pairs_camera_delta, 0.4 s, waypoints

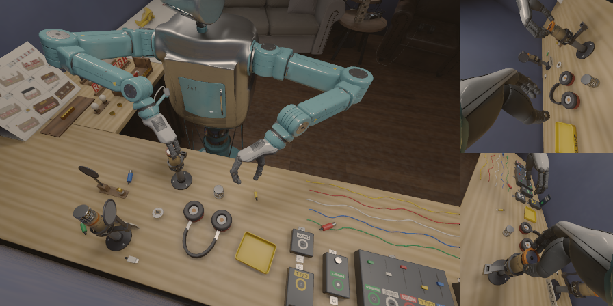R -201 -13 757, -1 59 80, 59 65 -47, 37, tips 15 18 124, 21 70 125, 4 70 125. L 54 76 681, -8 86 51, 97 -6 25, 42, tips 15 -18 125, 21 -75 126, 4 -76 125. Base. Camera 823, 0 -60 -80

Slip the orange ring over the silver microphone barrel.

R: position x=+0 y=+5 z=+6 rotation rx=+0.0 ry=+0.1 rz=+0.1 grip=-15 thumb thumb_x=+1 thumb_y=+8 thumb_z=-1 index index_x=+0 index_y=-4 index_z=-1 middle middle_x=+0 middle_y=-3 middle_z=+0 | L: position x=-1 y=+0 z=+0 rotation rx=+0.1 ry=+0.0 rz=+0.1 thumb thumb_x=+0 thumb_y=+0 thumb_z=+0 index index_x=+0 index_y=+0 index_z=+0 middle middle_x=+0 middle_y=+0 middle_z=+0 | base forward=+0 left=+0 turn_left=+0.0
